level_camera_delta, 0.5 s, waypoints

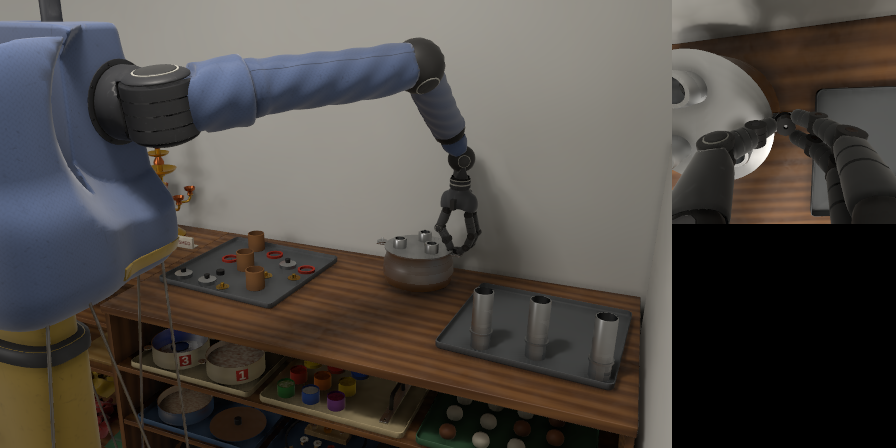R 355 686 1807, 0 100 1, 83 0 -56, 17, tips 0 -21 177, 15 18 179, -15 18 179. Base. Camera 823, 0 32 95, 100 1 0

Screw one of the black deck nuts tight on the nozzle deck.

R502501501500580500483t500530485i500476490m500478490 B500500500
